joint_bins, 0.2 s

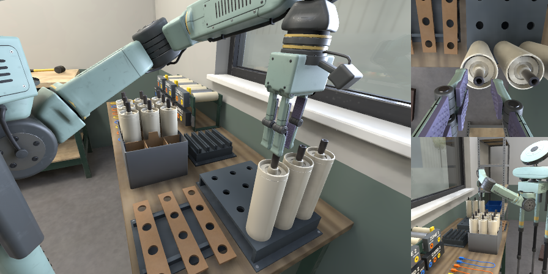R joints 26 117 75 89 63 104 18, 341 -480 246, 0 0 -100, 64 -77 0, 28. Torso joints 605. Base. Camera -2 -407 403, 88 18 -44, 22 -97 5

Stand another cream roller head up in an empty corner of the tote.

129 128 128 127 128 128 128 59 128 128 128 128
